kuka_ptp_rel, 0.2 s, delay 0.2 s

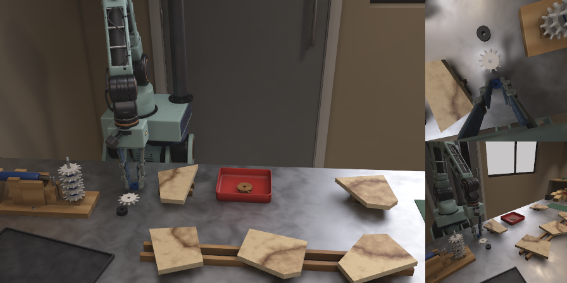R joints -6 14 9 130 -4 35 15, 375 88 24, 1 0 -100, 5 -100 0, 24. Torso joints 301. Camera 1420 468 743, -87 -13 -48, -14 99 -2

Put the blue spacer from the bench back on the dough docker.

PTP_REL {A1 0.70, A2 -5.13, A3 0.23, A4 -2.65, A5 1.52, A6 7.69, A7 -1.64}
GRIP(0.0)
